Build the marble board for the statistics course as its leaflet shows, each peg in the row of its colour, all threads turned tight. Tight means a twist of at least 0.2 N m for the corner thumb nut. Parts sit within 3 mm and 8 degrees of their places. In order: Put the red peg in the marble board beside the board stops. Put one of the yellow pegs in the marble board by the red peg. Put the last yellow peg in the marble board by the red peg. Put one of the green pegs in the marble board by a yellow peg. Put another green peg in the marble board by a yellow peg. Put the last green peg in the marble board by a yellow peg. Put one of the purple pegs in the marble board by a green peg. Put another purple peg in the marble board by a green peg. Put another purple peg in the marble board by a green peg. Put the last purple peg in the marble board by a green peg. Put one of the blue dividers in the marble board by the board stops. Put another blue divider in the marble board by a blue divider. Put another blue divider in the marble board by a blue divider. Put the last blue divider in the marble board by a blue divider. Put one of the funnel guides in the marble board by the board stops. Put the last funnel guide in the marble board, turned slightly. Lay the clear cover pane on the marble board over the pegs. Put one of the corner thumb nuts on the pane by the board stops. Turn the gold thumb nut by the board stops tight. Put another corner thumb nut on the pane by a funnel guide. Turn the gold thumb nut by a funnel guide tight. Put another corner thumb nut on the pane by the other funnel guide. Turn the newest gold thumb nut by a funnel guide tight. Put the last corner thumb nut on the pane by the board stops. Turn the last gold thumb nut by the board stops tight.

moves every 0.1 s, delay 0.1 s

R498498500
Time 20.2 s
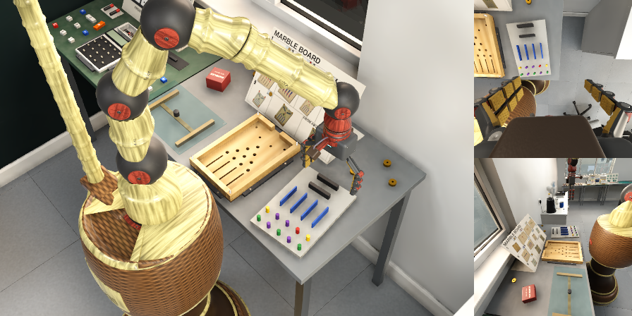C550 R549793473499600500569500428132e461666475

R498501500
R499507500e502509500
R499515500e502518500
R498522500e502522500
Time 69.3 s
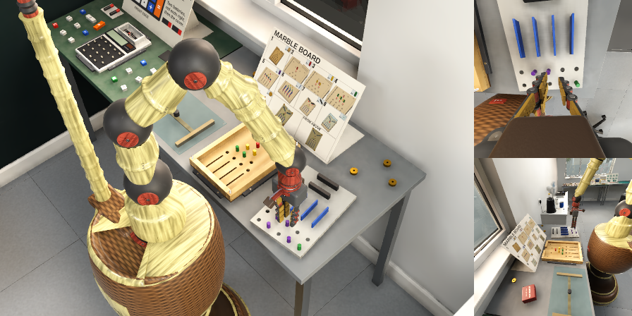C550 R524856482499600502571502430025e470698479

R515503462
R508507477498499500500
R504510490
R501510497
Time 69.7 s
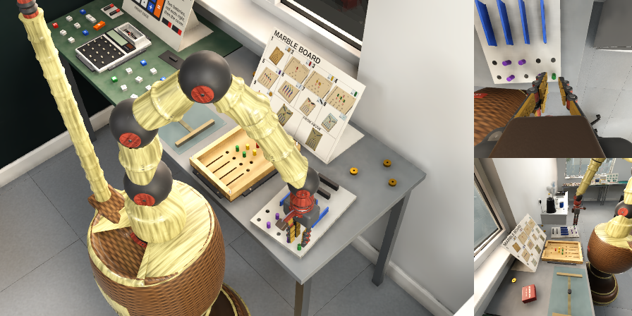C550 R530860468499600501573502432025e477701472

R500506500
R499502500499500499500
hold
hold
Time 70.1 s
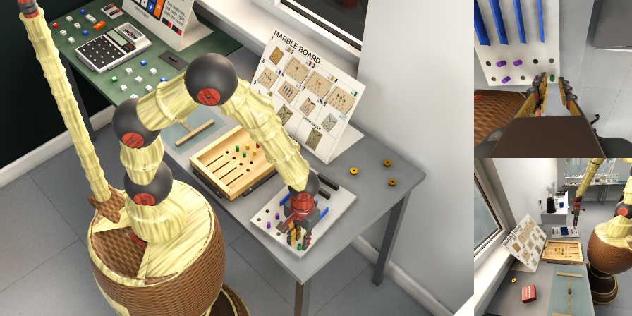C550 R530862468500600500573500432025e478702472

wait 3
R498499501
hold
hold
R498498500
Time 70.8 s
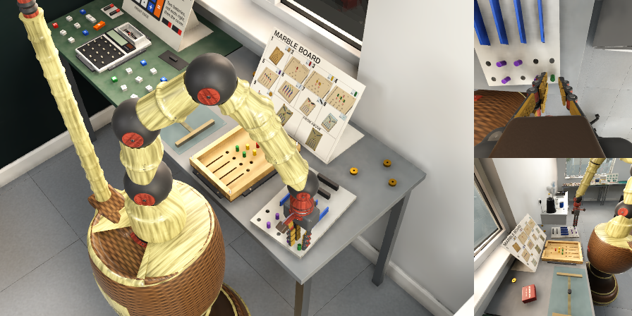C550 R530862468500600500573500432025e478702472

hold
R499500500500500500475
R499508500
R499514500
R499511500
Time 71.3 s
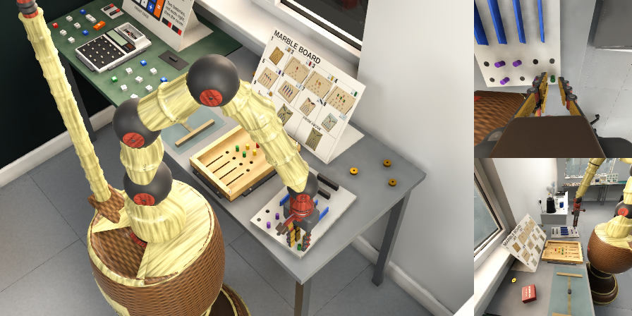C550 R530866468500600500573500432019e481704472

hold
R499499500
hold
hold
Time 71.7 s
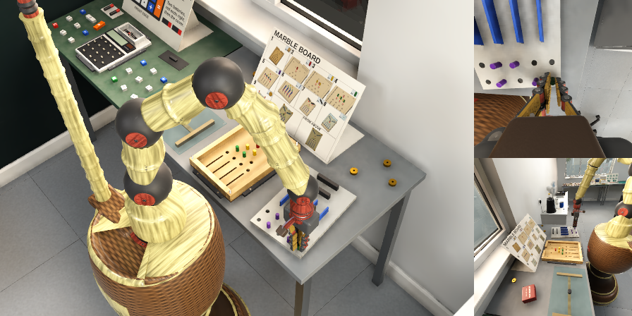C550 R530867468500600500573500432009e482705472

hold
hold
R499498500
R499494500
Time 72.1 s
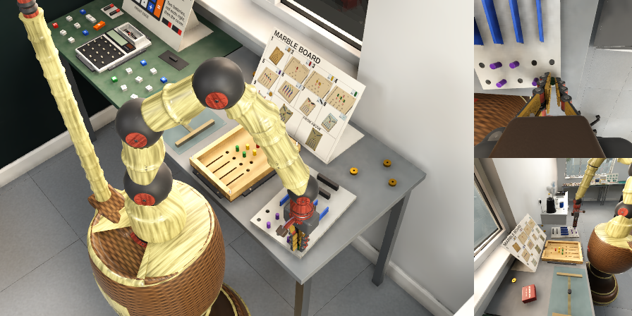C550 R530867468500600500573500432009e482705472

R498489501
R497481503
R495476508
R491477521500501500500
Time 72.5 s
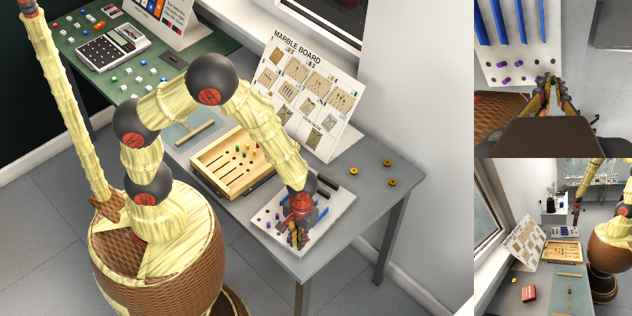C550 R530861469500600500573500432009e479702473

R485484536
R481492549501502500500
R478497556
R476499559501502501500
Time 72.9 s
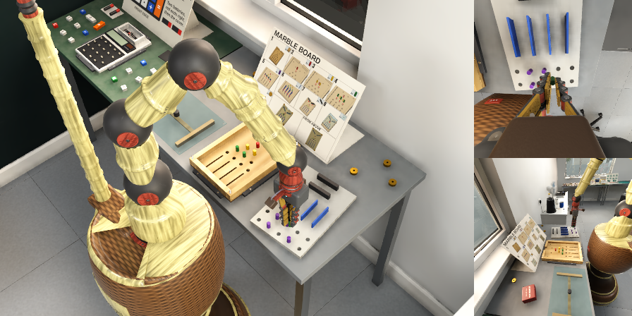C550 R523856486501600499571499430009e470697479

R475499560502503501500
R475499560
R475499560502502501500
R476499560502503501500
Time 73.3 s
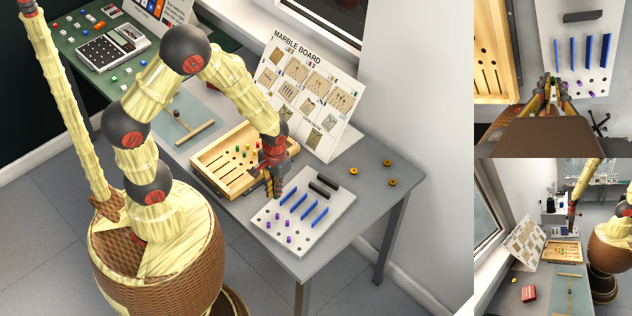C550 R513856512501600498569498428009e465697490

R476499560502503501500
R476499559502502501500
R477499558502502501500
R480502550502502501500
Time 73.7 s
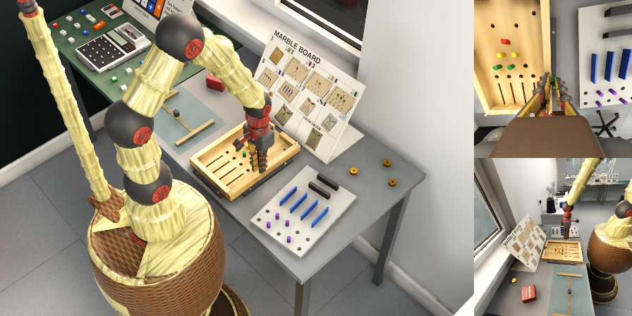C550 R502856542501600498566498425009e460698504

R483507540502502501500
R490512525
R495516511
R499514503
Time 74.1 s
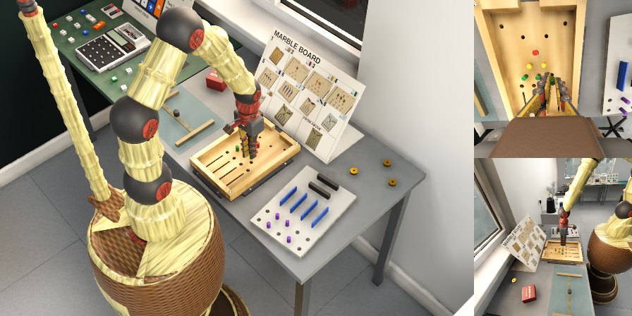C550 R497860554500600499564499423009e461701512

R500508499
R500503499
hold
hold
